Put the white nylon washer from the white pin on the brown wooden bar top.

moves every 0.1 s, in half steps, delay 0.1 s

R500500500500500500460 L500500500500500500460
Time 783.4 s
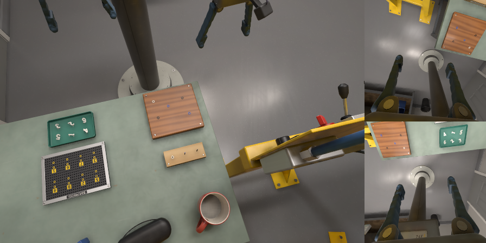C571 R441600349500600500405500469124e359547346 L530621355500600500405500469124e585566417

R506502493499502496460 L499502496498502499460
R514506485499506487460 L494504490494506500460
R529516468500510477500 L489512479490512499500
R544526451499512471460 L482518464487516501460
R559538431500514467460 L476526448485518500460
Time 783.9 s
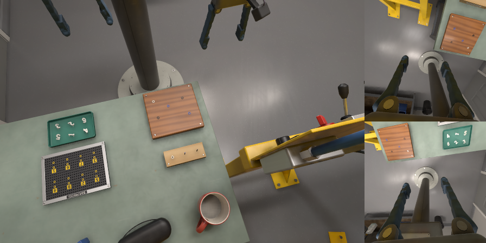C571 R445602345510599500404510474075e356552345 L528622352500600495403499474084e584567416

R569546417499516465460 L470530434485520500460
R574552408499516463460 L464536424484520500460
R575554404498516462464 L459540419484520500473
R577554404498516460500 L458540417483518502500
R577556404498516462500 L458540415483520502500
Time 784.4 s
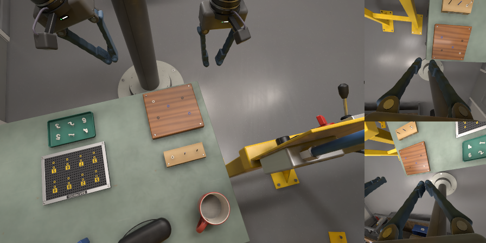C571 R461613326535594497407534484000e357567342 L521630337498599485401497489021e579571407

R575554402498516462500 L458540415481520501500
R573554401498516462500 L458542415481520501500
R573552403498516460500 L458542415481518501500
R571554403498516460500 L458542415484518500500
R571552403498516462500 L458542415484520500500
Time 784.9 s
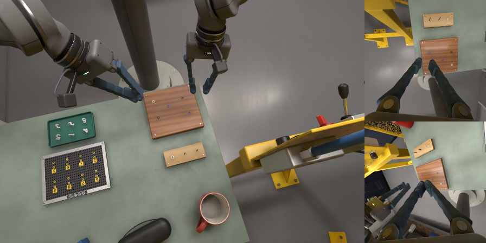C571 R476624305558581492419558494000e361585340 L512638319495596474400496503021e572577397

R569552402498516462500 L458542415482520499500
R569552402498516462500 L460544415481520501500
R568554404498518462500 L460546415481520501500e459548467
R567558404498518462500 L462548416483518502500
R566560408496518462500 L463550420483518502500e459536468
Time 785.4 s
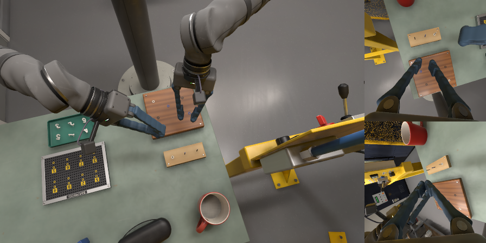C571 R491636285576563484436577502000e371602340 L503648301490593464402497518021e563586389

R560564412496518462500 L468548425481518501500e463526474
R556568420498518462500 L472546435482520499500e470520480
R549570432498518462500 L477542446484518500500e477514486
R539570446498518462500 L484538459485516500500e482514489
R526564465497518464500 L490528468487512501500e489510493
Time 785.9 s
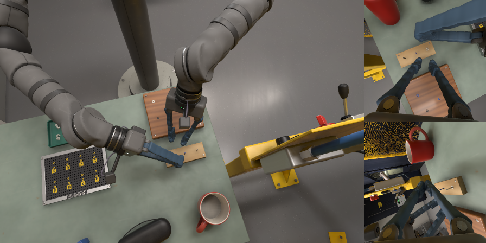C571 R501648270587543475457590507000e384617344 L497657288485589456405499531021e556589384

R513556481498516468500 L493520480
R506544493498512477500 L495512488
R502534499 L497506495
R502520501
hold
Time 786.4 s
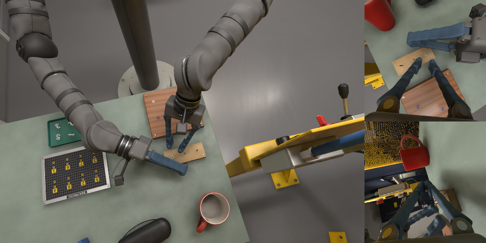C571 R504659266591527467475596509000e393632353 L496660285483587453406500535021e554591383

hold
hold
R501502502 L500500500500500500488
R501508504 L499504496
R502516509 L498508491e491496494
R502518509 L497510489e488494491
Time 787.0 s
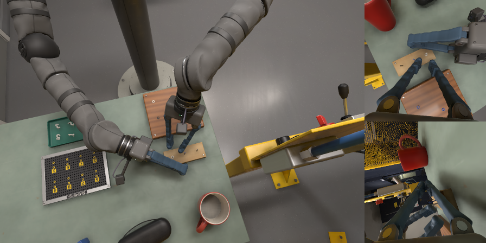C571 R504660267591527467475596509000e393632353 L496661284483587453406500535018e554591383

R504518509 L497510489e488492491
R504512509 L496506491e489494493
R505508512 L498506493e491494494
R506508516 Le495496497
R506508516
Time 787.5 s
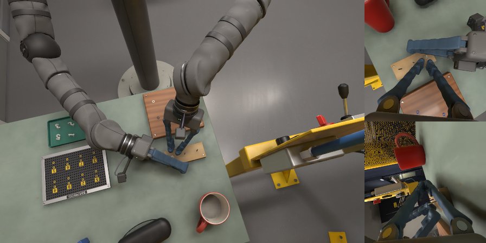C571 R505662269591527467475596509000e393633354 L495662282483587453406500535007e552590381

R505508514
hold
hold
hold
R502502507 L500500500
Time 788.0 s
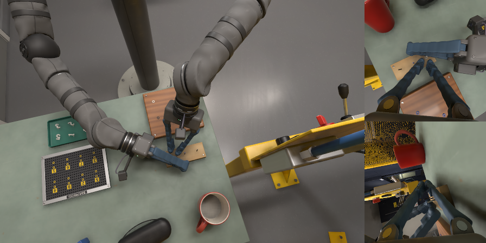C571 R505662270591527467475596508000e392634355 L495663282483587453406500535007e552590381

R502496507
R502490507 L499500498
R502482507 L497500495
R505478505 L498502493
R505478505 Le491492494
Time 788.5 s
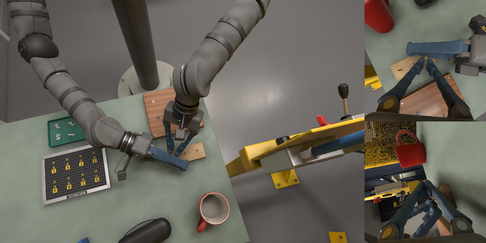C571 R505660270591527467475596508000e391634354 L495663282483587453406500535007e551590381

R505482505 L499500496
R505488505
L499498498
hold
hold
hold
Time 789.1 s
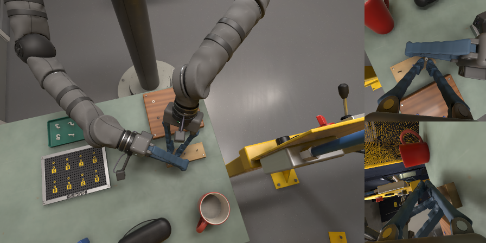C571 R505657270591526467475596508000e390633353 L495663281483587453406500535007e550589380

R505496505
L498500499
R505496505 L499500498
L497500495e493492494
L498500493e491488494
R505498503 L498500493e489486493
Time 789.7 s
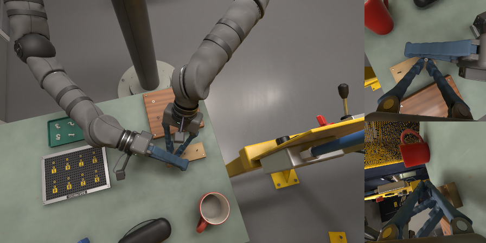C571 R504657270591526467475596508000e390633353 L495663280483587453406500535007e549588380

L498500493e489490493
R504500501 L498500493e491492494
R502502499 L498498493e491494496
R501502496 L498498493500500500500e493496496
R500502494 Le493496496
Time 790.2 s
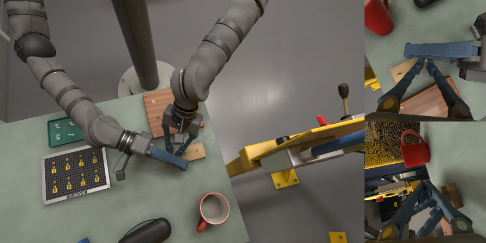C571 R505657269591526467475596509000e390632353 L495663279483587453406500534008e548586379

R498502491 L497498495
R498502491
hold
hold
hold
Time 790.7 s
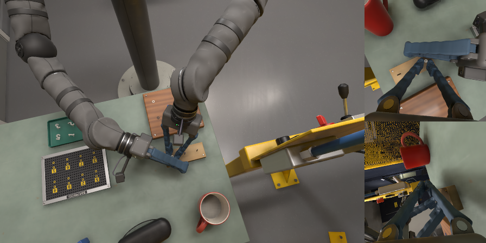C571 R504657268591526467475596509000e391632353 L494663279483587454406500534008e547586378

hold
hold
hold
hold
hold
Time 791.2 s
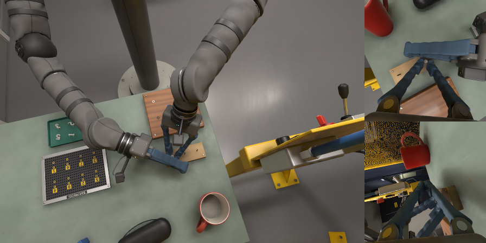C571 R504657268591526467475596509000e391632353 L494663279483587453406500534007e547586378

hold
hold
L501502502
R501502502 L503502505
R501504504 L502502507
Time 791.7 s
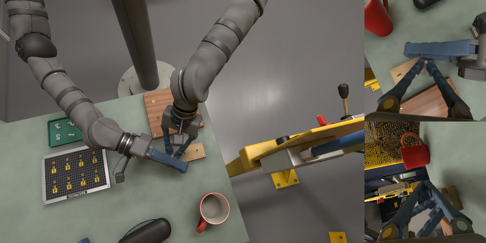C571 R504657268591526467475596509000e391632353 L494663279483587453406500534007e547586378

R502504507 L502500507
L502498507
R503502505 L502498507
R502502507
R502500507 L501500504
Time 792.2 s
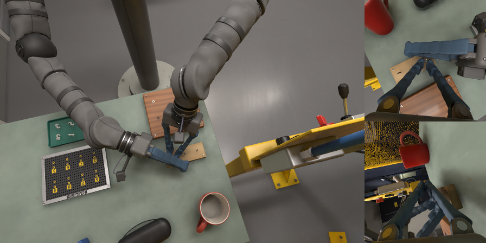C571 R505658269591526467475596509000e391632353 L495663280483587453406500534007e549585379

R502500507
L501500504
R503500505 L503500505
L503500505
hold
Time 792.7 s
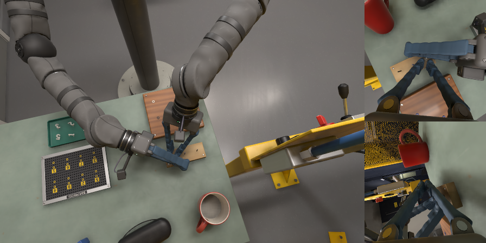C571 R505658270591527467475596509000e390633354 L495663281483587453406500534007e549585380

L499500502
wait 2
R499504498
R498508493
R495514488
R495518486
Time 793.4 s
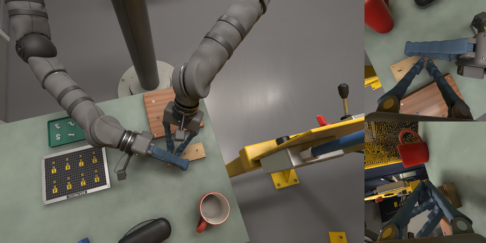C571 R505658270591527467475596509000e391633354 L495663281483587453406500534007e550585380

R496520491
R501518498
R503512505
R502506509
R503506511
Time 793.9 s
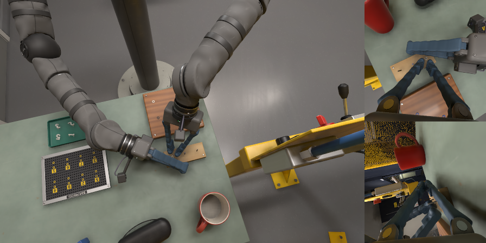C571 R504662268591526467475596509000e393634354 L495663281483587453406500534007e550585380

R505506514
R505506512
R504506509
hold
hold
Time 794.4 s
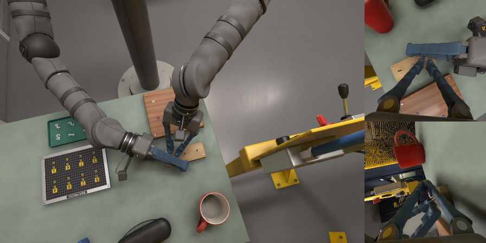C571 R505662270591527467475596509000e392634355 L495663281483587453406500534007e550585380

hold
R502502507
R502496507
R502490507
R503482505 L501500498
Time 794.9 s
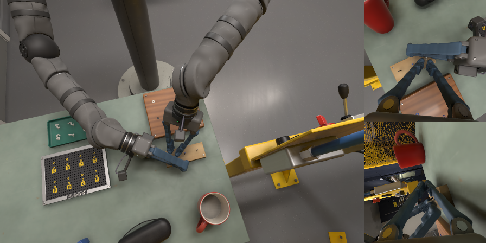C571 R505662270591527467475596508000e392634354 L495663281483587453406500534007e550585380

R505478505
R505476505 L499500498
R505480505
R505484505
hold
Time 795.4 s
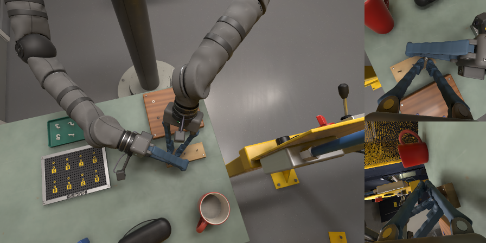C571 R504658270591526467475596508000e390633354 L495663281483587453406500534007e549585380

hold
hold
R505500503
hold
hold
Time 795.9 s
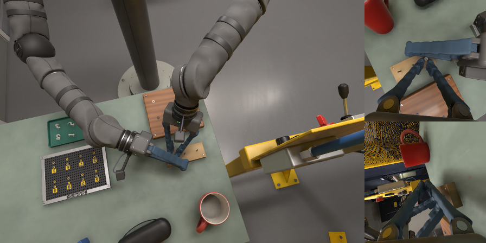C571 R504657270591526467475596508000e390632353 L495663281483587453406500534007e549585380

hold
hold
R505500505 L499498498
L500498494
L498498491
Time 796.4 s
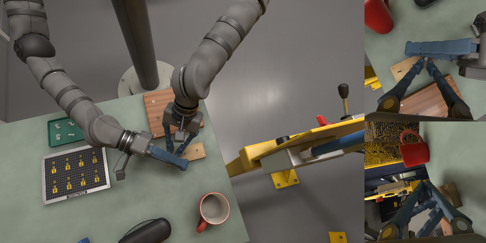C571 R504657270591527467475596508000e390632353 L495663280483587453406500534007e549585379

L498500491
R503500503 L498500493
R502500501 L498500493
R501500498 L498500493
R499500498 L498500493
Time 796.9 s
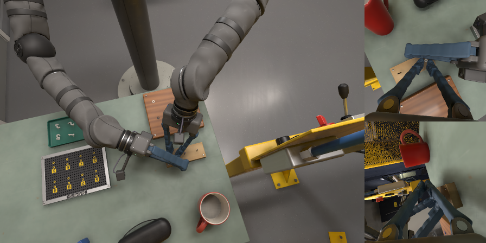C571 R504657270591526467475596508000e390632353 L495663280483587453406500534008e548585379

R498500493
R498500491
hold
hold
R499500498
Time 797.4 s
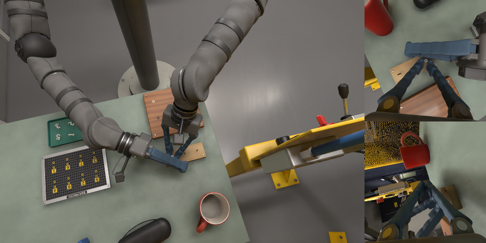C571 R504657268591526467475596509000e391632353 L494663279483587453406500534008e548586379

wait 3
R500498494
R499498489 L500498500
R494494484
R488492482 L501496502
R487492486
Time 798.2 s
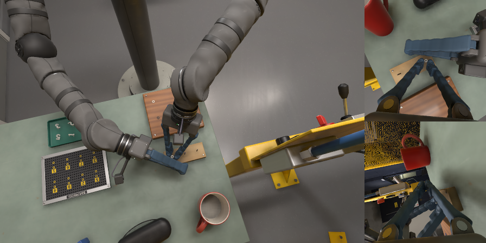C571 R504657267591526467475596509000e392631353 L494663279483587453406500534008e548585379

hold
hold
hold
hold
R491494496 L500496500
R481488493 L500494500
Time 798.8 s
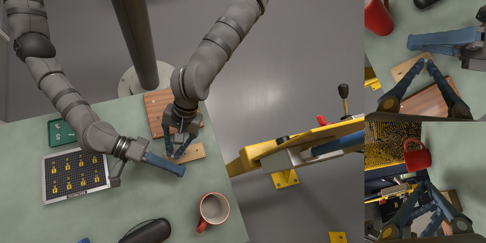C571 R502656265591526467475596509000e391630352 L495662279483587453406500534008e548585379

R477482492 L500488500
R478482496 L500484500
R480480499 L500482500
R475476502 L500482500
R463462507 L500488508506496500500
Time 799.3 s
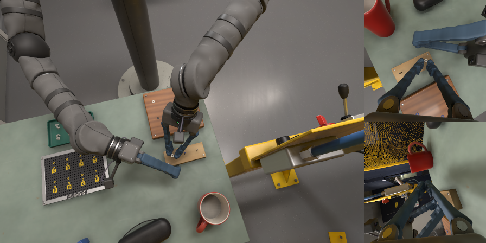C571 R497652264591527467475596509000e386629351 L494660280483587453406500534008e549583379

R449450512500500500530 L499492520515490498500
R441448513 L498494541524484496500
R440454515 L497494559528480495500
R451466512 L498492580533478494500
R464476509 L496494594535478495500
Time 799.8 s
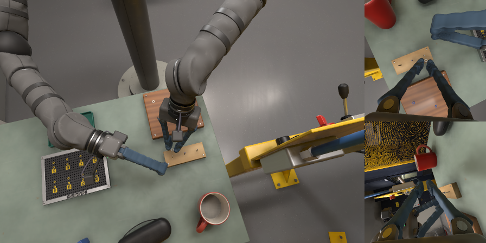C571 R487643266590527466475596509029e371626351 L494658287489592463403498525008e547578378

R480488505 L495496600535478495500
L497504598535478495500
L498514588535478493500
L497522574535478495500
L496530555533480494500
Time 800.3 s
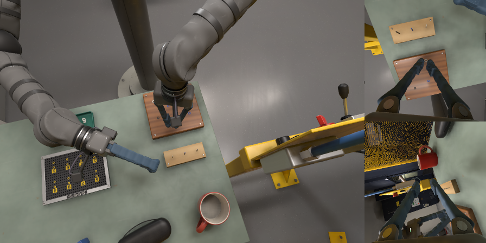C571 R483641267590527467475596509030e369626351 L494658306497599485400498509008e546572378

L497534536526484496500
L499532520518490496500
L499524510
L501514504
L500506500
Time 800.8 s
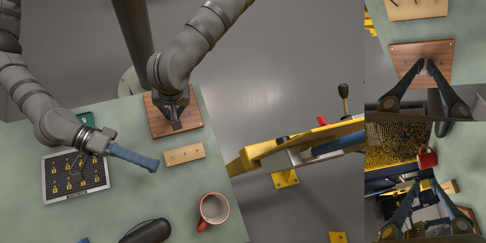C571 R483641267591527467475596509030e369626351 L493664313500600500400500499008e542574376

hold
hold
hold
L500502500500500500506
hold
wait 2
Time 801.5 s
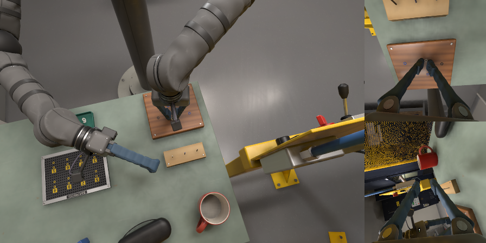C571 R483641267591527467475596509030e369626351 L494664313500600500400500499013e542575376

L498500499
L498490499
L500476500
L507448504
L520428509500500500540
